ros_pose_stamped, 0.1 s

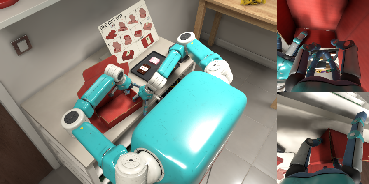R 370 -133 910, 44 15 -89, 37 86 34, 20, tips 0 -9 123, 92 0 112, 0 24 124, -94 0 111. L 434 -116 980, 6 -43 -90, 72 65 -26, 33, tips 0 36 123, 16 0 123, 0 -10 123, -14 0 123. Base. Camera -148 447 1901, 43 -48 -76, -76 -65 -2
right_pose: {position: {x: 0.3699, y: -0.1332, z: 0.9102}, orientation: {x: 0.225, y: 0.944, z: 0.130, w: 0.202}}
right_gripper: {position: 0.0196}
right_thumb: {thumb_x: 0.0000, thumb_y: -0.0086, thumb_z: 0.1234}
right_index: {index_x: 0.0918, index_y: 0.0000, index_z: 0.1123}
right_middle: {middle_x: 0.0000, middle_y: 0.0244, middle_z: 0.1236}
right_ring: {ring_x: -0.0937, ring_y: 0.0000, ring_z: 0.1109}
left_pose: {position: {x: 0.4336, y: -0.1165, z: 0.9805}, orientation: {x: 0.375, y: 0.900, z: -0.190, w: 0.115}}
left_gripper: {position: 0.0326}
left_thumb: {thumb_x: 0.0000, thumb_y: 0.0360, thumb_z: 0.1232}
left_index: {index_x: 0.0164, index_y: 0.0000, index_z: 0.1228}
left_middle: {middle_x: 0.0000, middle_y: -0.0100, middle_z: 0.1229}
left_ring: {ring_x: -0.0141, ring_y: 0.0000, ring_z: 0.1230}
base: {forward: 0.0000, left: 0.0000, turn_left: 0.000}

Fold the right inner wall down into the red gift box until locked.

right_pose: {position: {x: 0.3666, y: -0.1317, z: 0.9097}, orientation: {x: 0.249, y: 0.942, z: 0.109, w: 0.195}}
right_gripper: {position: 0.0156}
right_thumb: {thumb_x: 0.0000, thumb_y: -0.0077, thumb_z: 0.1230}
right_index: {index_x: 0.0948, index_y: 0.0000, index_z: 0.1097}
right_middle: {middle_x: 0.0000, middle_y: 0.0209, middle_z: 0.1229}
right_ring: {ring_x: -0.0952, ring_y: 0.0000, ring_z: 0.1093}
left_pose: {position: {x: 0.4333, y: -0.1205, z: 0.9801}, orientation: {x: 0.390, y: 0.893, z: -0.192, w: 0.111}}
left_gripper: {position: 0.0285}
left_thumb: {thumb_x: 0.0000, thumb_y: 0.0310, thumb_z: 0.1231}
left_index: {index_x: 0.0170, index_y: 0.0000, index_z: 0.1227}
left_middle: {middle_x: 0.0000, middle_y: -0.0104, middle_z: 0.1229}
